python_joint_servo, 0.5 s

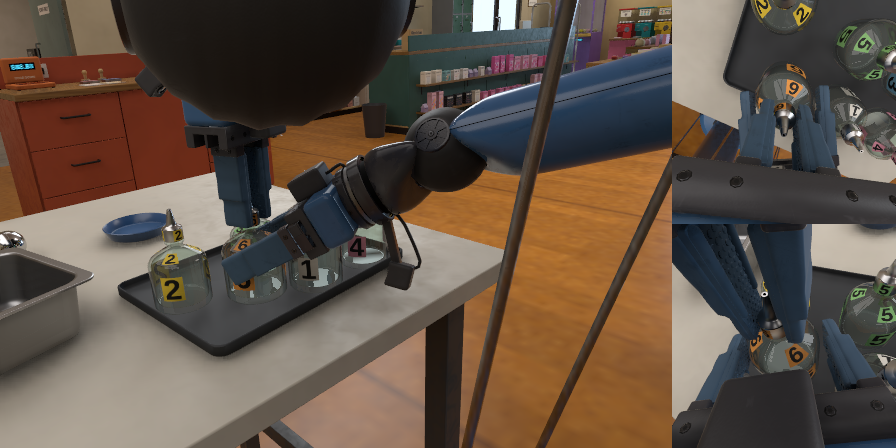R joints -48 -2 77 35 -17 -39, 395 188 75, 46 75 -48, 85 -52 0, 72. L joints -5 -6 110 0 -104 -132, 395 190 121, 0 0 -100, 69 -72 0, 21. Torso joints 802. Base. Camera -109 255 282, 90 -28 -34, -32 -95 -5
right.servo_j([-0.838, -0.041, 1.343, 0.604, -0.289, -0.677])
right.gripper.move(0.072)
left.servo_j([-0.081, -0.106, 1.928, 0.001, -1.821, -2.300])
left.gripper.move(0.021)
torso.move(0.802)
base.move(0.000, 0.000, 0.000)

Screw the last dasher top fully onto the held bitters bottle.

right.servo_j([-0.830, -0.081, 1.408, 0.578, -0.315, -0.652])
left.servo_j([-0.080, -0.108, 1.901, 0.002, -1.792, -2.301])
left.gripper.move(0.000)
